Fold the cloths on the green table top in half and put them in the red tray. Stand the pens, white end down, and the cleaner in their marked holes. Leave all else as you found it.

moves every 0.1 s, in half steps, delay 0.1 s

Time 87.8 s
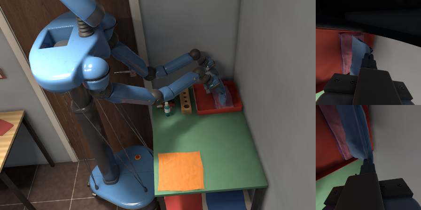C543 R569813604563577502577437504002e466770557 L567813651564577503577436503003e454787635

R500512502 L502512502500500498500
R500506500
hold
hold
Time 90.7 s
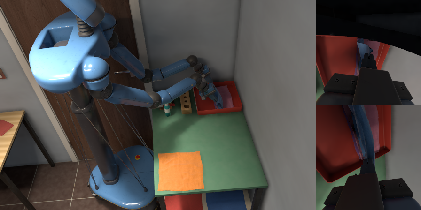C543 R559829604554584502584446503002e462774556 L557829651554584502584446504003e447791634

R484512499498500508500 L484512499498500508500
R482512499498500508500 L484512499500500508500
R482514499500500510500 L484514499500500510500
R482516499500500510500 L484514499500500510500
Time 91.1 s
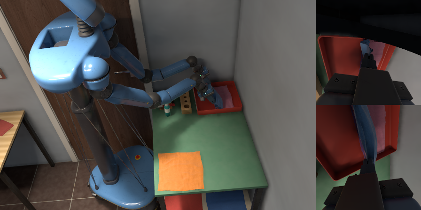C543 R555832604548588501587452504002e462774556 L553832651548587502587451504003e447791634

R484514499500500510500 L482514501500500510500
R482514499498500510500 L480516499500500510500
R482514499498500510500 L482516499498500510500
R480514499500500510500 L480516499498500510500
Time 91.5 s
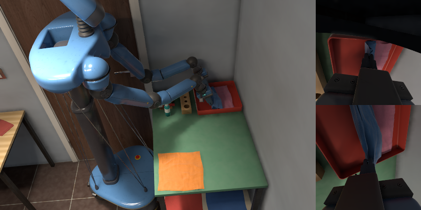C543 R551836603542591501591458504002e462774556 L549835651542591502591458504003e447791634

R482516499500500510500 L482514501500500510500
R482516499498500510500 L482514499500500510500
R482514499498500508500 L484512499500500508500
R482514499500500508500 L482514499500500508500
